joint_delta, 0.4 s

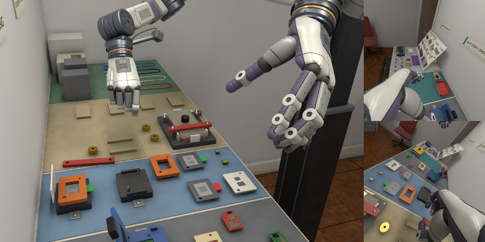R joints 46 22 -65 81 73 -59 -38, 513 11 115, -3 0 -100, 12 99 0, 19, tips 17 23 107, 17 71 107, 6 44 74, -10 40 66, -21 39 60. L joints -20 64 8 138 15 -89 142, 447 428 306, 70 -11 -70, -3 -99 13, 96, tips 15 12 123, 21 -106 124, 4 -106 125, -13 -107 122, -28 -104 102. Torso joints 900. Base. Camera 674 750 480, -33 -83 -46, -93 36 3

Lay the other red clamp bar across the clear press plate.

R591385541248549482388500t500500500i500500500m500500500r500500500l500500500 L498500502500500501500500 B500500500
